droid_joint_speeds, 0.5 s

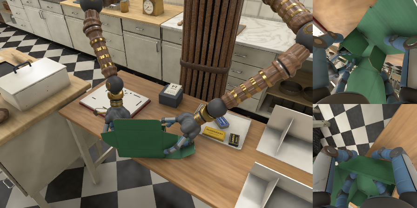R joints 34 86 -133 86 65 -27 -82, 785 -200 46, 37 18 -91, -86 45 -26, 56, tips 0 -41 177, 38 0 176, -7 35 175, -38 0 176. L joints 36 81 -132 92 129 -5 -59, 699 24 74, 26 -68 -69, -19 66 -72, 144, tips 0 78 178, 85 0 179, 0 -85 179, -85 0 178. Torso joints 515. Base. Camera 1333 276 863, -69 -33 -65, -41 91 -3

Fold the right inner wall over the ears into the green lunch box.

[0.09, -0.14, 0.14, 0.00, -0.08, -0.13, -0.08, 0.71, 0.000, 0.007, -0.002, -0.007, 0.000, -0.002, -0.001, -0.008, -0.003, 0.007, 0.000, -0.002, 0.00, -0.02, 0.00, -0.02, -0.01, -0.01, -0.01, 0.02, 0.000, 0.000, 0.000, 0.000, 0.000, 0.000, 0.000, 0.000, 0.000, -0.002, 0.000, 0.002, 0.009, 0.000, 0.000, 0.000]
